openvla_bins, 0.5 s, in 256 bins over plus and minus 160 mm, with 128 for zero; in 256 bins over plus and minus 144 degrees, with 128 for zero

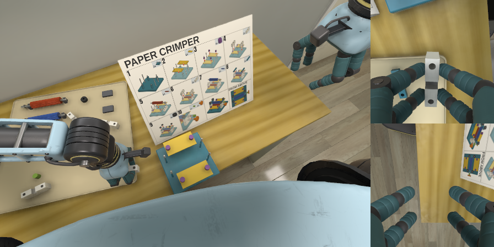R 274 -113 388, 0 45 89, -45 -80 41, 40, tips 19 -28 131, 19 28 131, -19 28 131, -19 -28 132. L -171 131 514, 0 45 89, 17 88 -44, 10, tips 18 13 130, 19 -14 131, -19 -15 131, -19 12 131. Base. Head -13 63. Camera 601, 0 -45 -89

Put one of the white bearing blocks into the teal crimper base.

128 128 128 128 128 128 90 128 128 128 128 128 128 128 128 128 128 128 128 175 111 100 128 144 159 0 128 128 128 128 128 128 128 128 128 128 128 128 128 128 128 128 128
